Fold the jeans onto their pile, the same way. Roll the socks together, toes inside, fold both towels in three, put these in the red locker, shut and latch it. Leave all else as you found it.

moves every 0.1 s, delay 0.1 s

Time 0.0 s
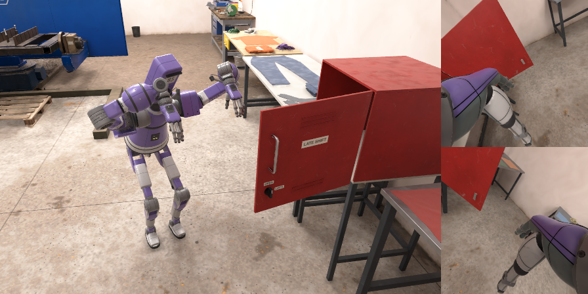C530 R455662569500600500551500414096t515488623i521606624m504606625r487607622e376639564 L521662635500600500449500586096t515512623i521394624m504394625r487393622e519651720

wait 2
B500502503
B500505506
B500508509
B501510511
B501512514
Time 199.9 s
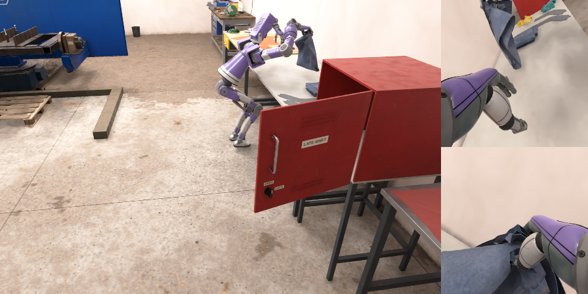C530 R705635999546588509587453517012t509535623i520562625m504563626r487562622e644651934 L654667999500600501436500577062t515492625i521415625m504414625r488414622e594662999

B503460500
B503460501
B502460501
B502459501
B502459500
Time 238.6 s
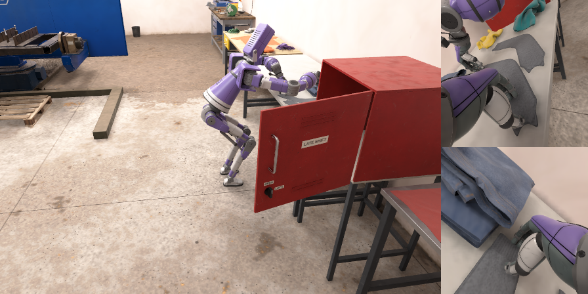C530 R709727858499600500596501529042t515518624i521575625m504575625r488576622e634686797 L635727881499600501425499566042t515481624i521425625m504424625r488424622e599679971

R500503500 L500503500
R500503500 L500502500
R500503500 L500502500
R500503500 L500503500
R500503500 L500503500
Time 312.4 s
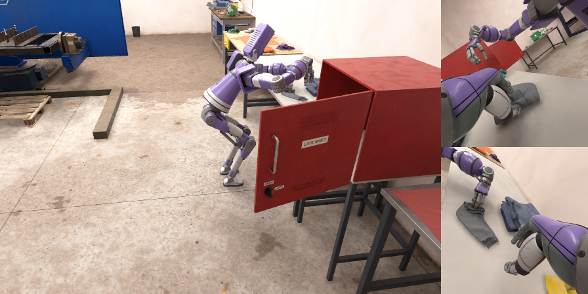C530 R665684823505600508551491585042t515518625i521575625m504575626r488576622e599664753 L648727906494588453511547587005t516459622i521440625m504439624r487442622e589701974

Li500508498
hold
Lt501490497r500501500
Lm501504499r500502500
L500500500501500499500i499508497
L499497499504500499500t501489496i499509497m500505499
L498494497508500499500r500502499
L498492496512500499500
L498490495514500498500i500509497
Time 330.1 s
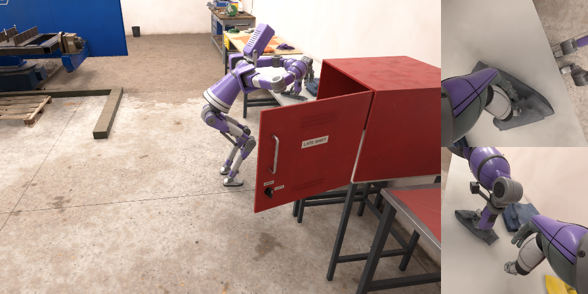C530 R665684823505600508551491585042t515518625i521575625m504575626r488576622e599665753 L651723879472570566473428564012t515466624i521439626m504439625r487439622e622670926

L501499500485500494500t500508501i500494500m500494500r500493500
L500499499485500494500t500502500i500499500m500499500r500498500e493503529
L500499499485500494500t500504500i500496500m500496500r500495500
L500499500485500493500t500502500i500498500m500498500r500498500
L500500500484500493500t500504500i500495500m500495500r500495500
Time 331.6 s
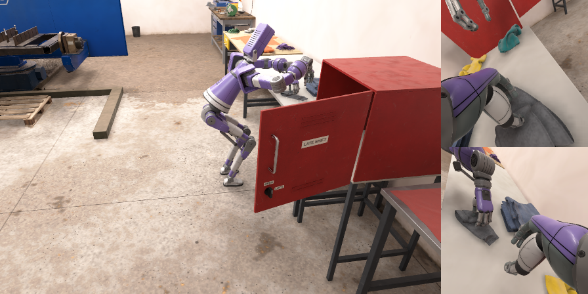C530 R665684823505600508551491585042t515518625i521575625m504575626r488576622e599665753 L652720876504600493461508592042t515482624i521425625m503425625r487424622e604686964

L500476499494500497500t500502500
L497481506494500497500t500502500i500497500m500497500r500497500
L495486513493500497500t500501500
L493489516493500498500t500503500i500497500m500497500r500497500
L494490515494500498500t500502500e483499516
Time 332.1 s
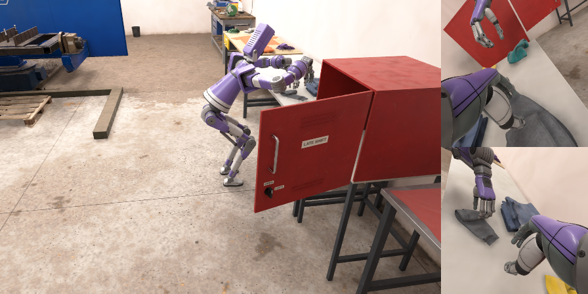C530 R665684823505600508551491585042t515518625i521575625m504575626r488576622e599665753 L651710880509598481462521590049t515485624i521421625m504421625r487421622e599686970

L496494509
hold
L500500500
hold
hold
L500500501 B501499500
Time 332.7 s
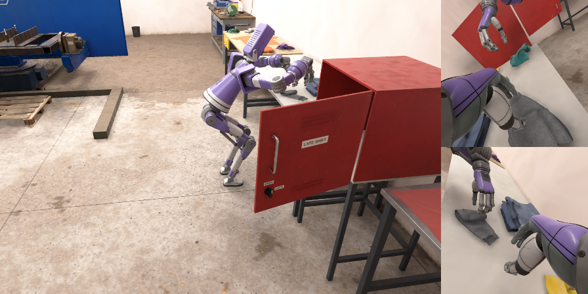C530 R665684823505600508551491585042t515518625i521575625m504575626r488576622e599664753 L650708882510597478462524589052t515486624i521420625m504420625r487419622e596685973

L499500503 B501497500
L498500505 B501495500
L497500507 B501493500
L497500509 B502491500
L497501510 B502489500
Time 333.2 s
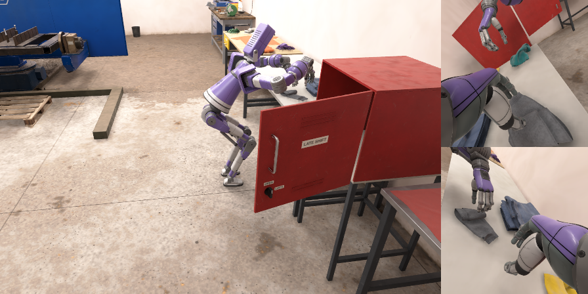C530 R666684820505600508551491585042t515518625i521575625m504575626r488576622e601664750 L650708882510597478462524589052t515486624i521420625m504420625r487419622e595685972

L496501511 B502488500
L495500512 B503487500
L494499515 B503486500
L495500515 B503485500
L495500515 B503484500
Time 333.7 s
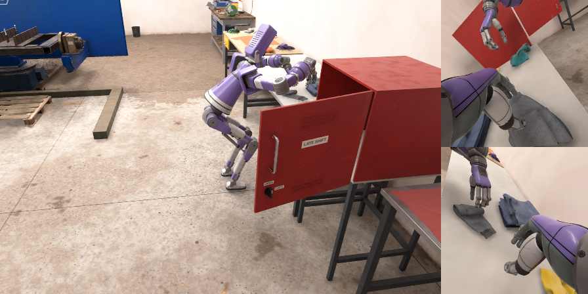C530 R668684813505600508551491585042t515518625i521575625m504575626r488576622e603664743 L650708883510597478462524589052t515486624i521420625m504420625r487419622e591686970

L494500515 B503483500
L495500515 B503484500
L495500514 B503485500
L495500514 B503486500
L495500513 B503487500
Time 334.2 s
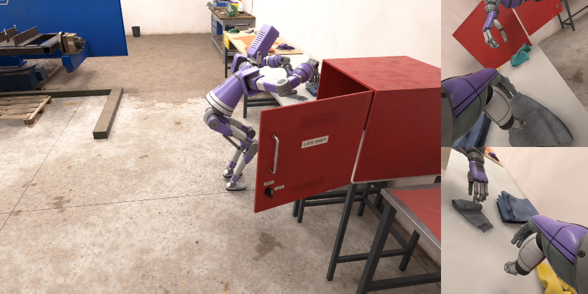C530 R671684805505600508551491585042t515518625i521575625m504575626r488576622e606665735 L650708882510597478462524589052t515486624i521420625m504420625r487419622e588686966

L495500513 B503487500
L496500510 B502489500
L497500509 B502490501
L497500507 B502492501
L498501505499500500500 B501495500
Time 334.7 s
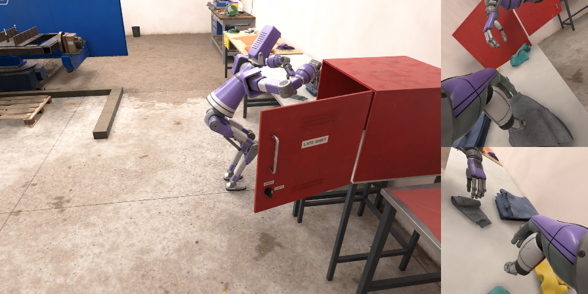C530 R673684800505600508551491585042t515518625i521575625m504575626r488576622e608664730 L650708882510597479462524589052t515486624i521420625m504420625r487419622e585685963

L499501503 B500497499
L499500503
hold
hold
hold
hold
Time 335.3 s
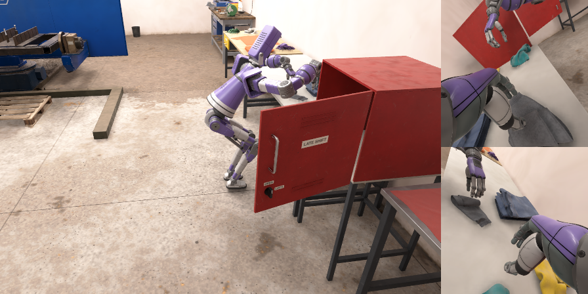C530 R673684799505600508551491585042t515518625i521575625m504575626r488576622e608664729 L650708883510597478462524589052t515486624i521420625m504420625r487419622e584685962

hold
L498501508499503500500
L495502517499507500500i500501500m500501500r500501500
L494504524499510500500
L494506524499511500500t500499500
L496510518498510500500
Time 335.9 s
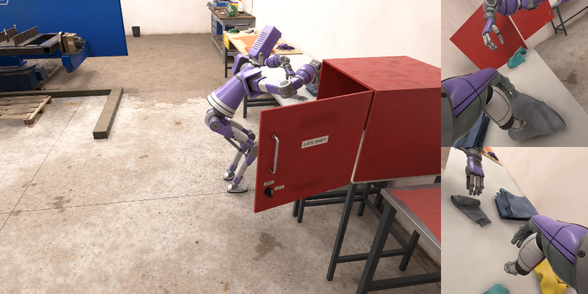C530 R673684799505600508551491585042t515518625i521575625m504575626r488576622e608664729 L648710890508597475472526592051t515486624i521421625m504420625r487420622e580687964

L498513511499509500500
L499519505
L499524502500502500500
L499527500
L500524499
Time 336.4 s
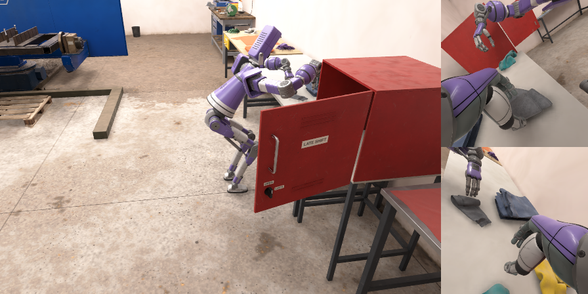C530 R673684799505600508551491585042t515518625i521575625m504575626r488576622e608665729 L646719894505596473482528594050t515486624i521421625m504421625r487420622e578691963

L501519498
L501514498e500501500
L500508498
hold
hold
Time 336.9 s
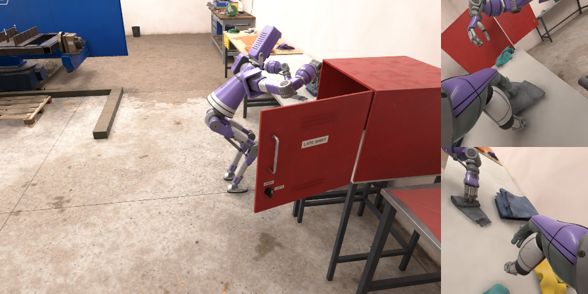C530 R673684799505600508551491585042t515518625i521575625m504575626r488576622e608665729 L647727893505596473482527594050t515486624i521421625m504421625r487420622e578692963

L500501500
Lt500498500i500502500m500502500r500502500
L501502499499500500500t500495500i500503500r500506500
L501502499498500500500t501490499i499506499m500503499
L500502498498500499500t501485498i499509499m500505499r500505500
L500501498497500499500m500505499r500505500
L500501498497500500500t500489498i500508499m500506500r500505500
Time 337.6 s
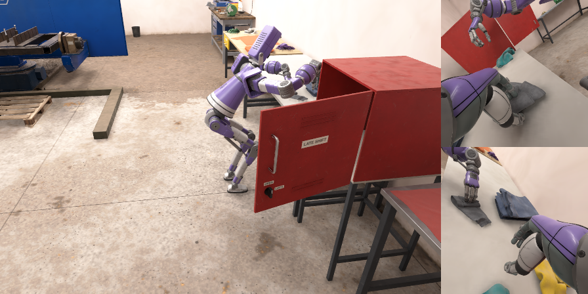C530 R673684799505600508551491585042t515518625i521575625m504575626r488576622e608665729 L647727892506595470482530594031t516473623i521428625m504425624r487426622e578693963

L501501499497499500500t499507502i500500501m500502501r500501500
L501501498497499499500t499503501i500500501m500499501r500504500
L500501499497500499500t500496499i500504499m500501500r500504500
L500501498497501500500t501485496i500509498m500503499r500504500
L501501498496500500500i500508498m500504499
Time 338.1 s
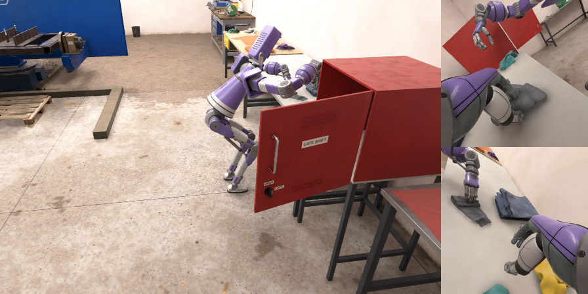C530 R673684799505600508551491585042t515518625i521575625m504575626r488576622e608665729 L647727891507593465482536592023t515469623i521432625m504429624r487431622e577694963

L501501498496500499500t501491498i500507499r500503500
L500501499495500499500t501493499i500506499m500503500
L500501499495500499500i500506499r500503500
L500501499494500499500t501493498i500507498m500503500r501503499
L500502498494500499500i500508498m500504499r501504499
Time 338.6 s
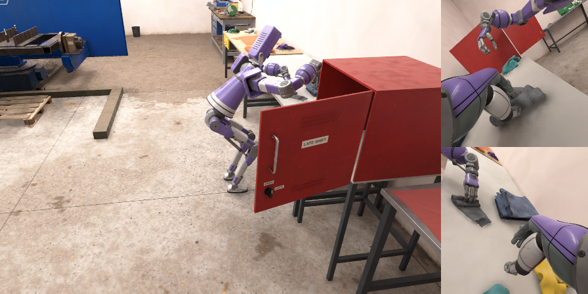C530 R673684799505600508551491585042t515518625i521575625m504575626r488576622e608665729 L647727890509590457483544588011t516461622i521436625m504433624r487435622e576696963

L500502498494500499500t501493497
L501501499496500499500m500503500
hold
hold
Lt500493498i499508498r500502500
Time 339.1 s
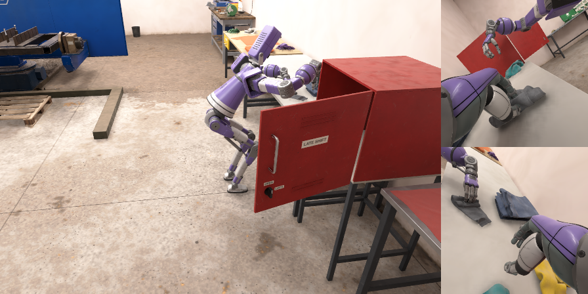C530 R673684799505600508551491585042t515518625i521575625m504575626r488576622e608665729 L648727889510586451484550585008t516460622i521437625m504436624r488438622e575698963

hold
hold
Lt501492497i500508498m500503499r500502500
hold
hold
Lt501491497
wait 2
L501498499503500501500i499509497
L503494498508500502500
L505491497512500503500
L505490497514500503500
L504490496515499503500r500502500
